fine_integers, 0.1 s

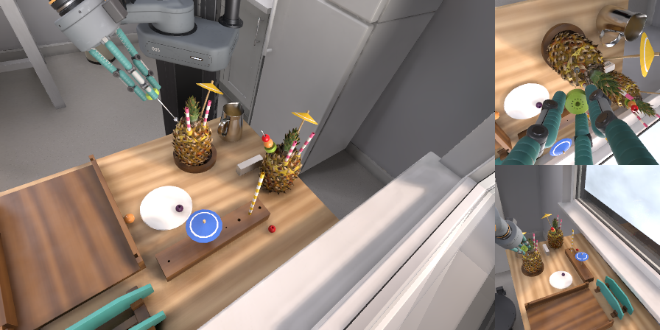R 416 66 249, -6 56 -83, -96 21 21, 30. Base. Camera 901 320 638, -64 2 -77, -15 98 15
41630,6617,24902,-16562,21826,7255,3034,0,0,0

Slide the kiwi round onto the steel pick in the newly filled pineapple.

40832,6307,24445,-16565,21819,7249,3003,23,-13,1
